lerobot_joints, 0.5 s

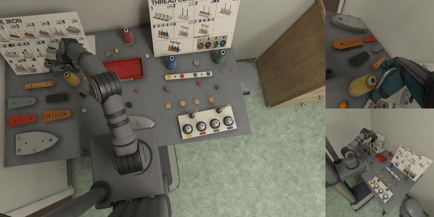R joints -3 55 30 74 16 47 -87, 498 291 117, 0 0 -100, -11 99 0, 62, tips 12 2 104, 18 77 106, 3 77 106. Torso joints 595. Base. Camera 64 -116 1095, 19 -3 -98, -15 -99 0
{"j1.pos": -3.2, "j2.pos": 55.1, "j3.pos": 29.9, "j4.pos": 73.8, "j5.pos": 15.9, "j6.pos": 46.8, "j7.pos": -86.8, "grip.pos": 77, "thumb_x.pos": 12.4, "thumb_y.pos": 2.1, "thumb_z.pos": 104.5, "index_x.pos": 18.0, "index_y.pos": 76.8, "index_z.pos": 105.9, "middle_x.pos": 3.1, "middle_y.pos": 76.7, "middle_z.pos": 105.5, "t1.pos": 595.2, "forward.pos": 0.0, "left.pos": 0.0, "turn_left.pos": 0.0}

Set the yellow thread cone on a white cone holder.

{"j1.pos": -3.0, "j2.pos": 59.5, "j3.pos": 29.8, "j4.pos": 74.1, "j5.pos": 15.5, "j6.pos": 43.1, "j7.pos": -89.4, "grip.pos": 76, "thumb_x.pos": 12.5, "thumb_y.pos": 3.5, "thumb_z.pos": 104.5, "index_x.pos": 17.9, "index_y.pos": 76.4, "index_z.pos": 105.8, "middle_x.pos": 3.1, "middle_y.pos": 75.3, "middle_z.pos": 105.5, "t1.pos": 595.3, "forward.pos": 0.0, "left.pos": 0.0, "turn_left.pos": 0.0}
